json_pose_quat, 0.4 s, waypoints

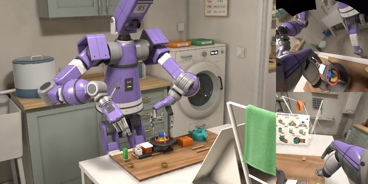R 478 -253 165, 12 45 -89, 96 -27 0, 23, tips 15 21 125, 15 74 125, 6 43 74, -10 40 66. L 434 -53 138, 14 -11 -99, 60 80 0, 48, tips 14 -3 125, 16 -88 126, 6 -43 73, -10 -40 65. Base. Camera 1665 -889 665, -84 49 -24, 51 86 -3
{"right": {"position": [0.478, -0.253, 0.165], "rotation": [0.145, -0.774, -0.587, -0.190], "gripper": 0.023, "thumb": [0.015, 0.021, 0.125], "index": [0.015, 0.074, 0.125], "middle": [0.006, 0.043, 0.074], "ring": [-0.010, 0.040, 0.066]}, "left": {"position": [0.434, -0.053, 0.138], "rotation": [0.082, 0.313, 0.946, -0.029], "gripper": 0.048, "thumb": [0.014, -0.003, 0.125], "index": [0.016, -0.088, 0.126], "middle": [0.006, -0.043, 0.073], "ring": [-0.010, -0.040, 0.065]}, "base": [0.000, 0.000, 0.000]}

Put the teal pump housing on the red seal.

{"right": {"thumb": [0.015, 0.020, 0.124], "index": [0.015, 0.073, 0.125]}, "left": {"position": [0.434, -0.053, 0.141], "rotation": [0.088, 0.288, 0.953, -0.029], "gripper": 0.053, "thumb": [0.015, -0.001, 0.125], "index": [0.015, -0.094, 0.126], "middle": [0.006, -0.043, 0.074], "ring": [-0.010, -0.040, 0.066]}}
